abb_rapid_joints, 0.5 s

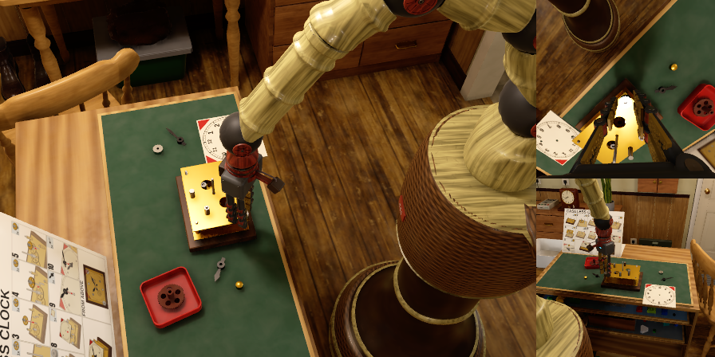R joints -4 22 38 89 1 30 31, 581 41 106, 0 1 -100, 46 89 1, 32. Torso joints 385. Base. Camera 556 718 1220, -3 -57 -82, -100 1 3
MoveAbsJ [-4.0,21.7,38.3,89.0,0.7,30.5,30.8], vmax, fine, tool0;
g_MoveTo 32.0;
Set_torso [385.4];
Set_base [0.0,0.0,0.0];

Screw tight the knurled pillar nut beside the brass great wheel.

MoveAbsJ [-4.2,21.7,38.5,88.8,-0.1,30.6,-36.8], vmax, fine, tool0;
Set_base [0.0,-0.1,0.0];
